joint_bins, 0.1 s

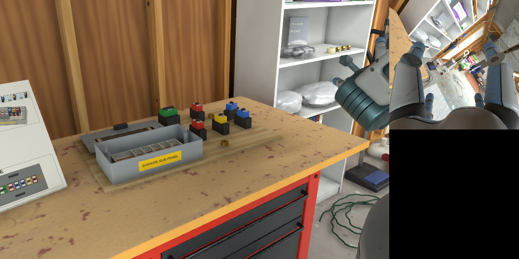R joints -98 121 4 147 70 -25 138, 233 -236 264, 15 -99 -7, -98 -16 13, 160, tips 0 -93 158, 93 0 158, 0 93 158, -93 0 158. Torso joints 577. Base. Camera 143 677 476, 53 -75 -39, -82 -57 -1

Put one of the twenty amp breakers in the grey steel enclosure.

128 128 128 128 128 128 128 255 128 128 128 128 128 128 128 128 128 128 128 128 128 130 128 135
